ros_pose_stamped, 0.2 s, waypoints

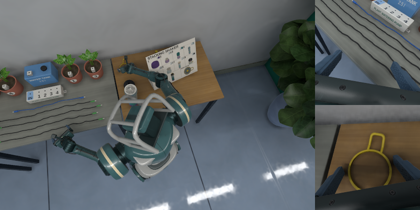R 711 -273 816, 66 -11 -74, -16 -99 0, 109. L 493 409 912, 80 14 -58, 17 -98 1, 110. Base. Camera -142 123 2194, 27 -26 -93, -64 -77 3
right_pose: {position: {x: 0.7108, y: -0.2730, z: 0.8157}, orientation: {x: 0.930, y: -0.077, z: 0.358, w: 0.030}}
right_gripper: {position: 0.1094}
left_pose: {position: {x: 0.4933, y: 0.4085, z: 0.9117}, orientation: {x: -0.885, y: -0.079, z: -0.456, w: 0.037}}
left_gripper: {position: 0.1100}
base: {forward: 0.0000, left: 0.0000, turn_left: 0.000}

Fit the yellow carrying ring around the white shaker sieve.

right_pose: {position: {x: 0.7111, y: -0.2738, z: 0.8147}, orientation: {x: 0.930, y: -0.080, z: 0.358, w: 0.032}}
right_gripper: {position: 0.0868}
left_pose: {position: {x: 0.4934, y: 0.4085, z: 0.9117}, orientation: {x: -0.886, y: -0.079, z: -0.456, w: 0.037}}
base: {forward: -0.0001, left: -0.0002, turn_left: 0.000}
